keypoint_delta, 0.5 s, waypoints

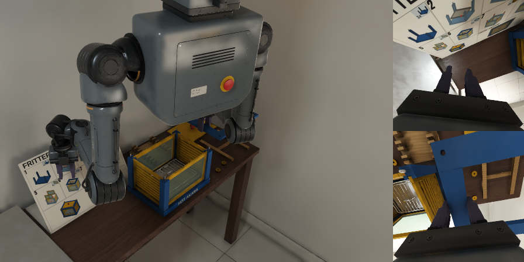R 109 977 1458, 0 100 0, 67 0 75, 40. L -408 946 1043, 0 100 0, 97 0 25, 32. Base. Camera 1195, 4 57 82, 100 -7 0

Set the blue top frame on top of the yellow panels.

R383477357507499507493499493 L500500500 B500500500
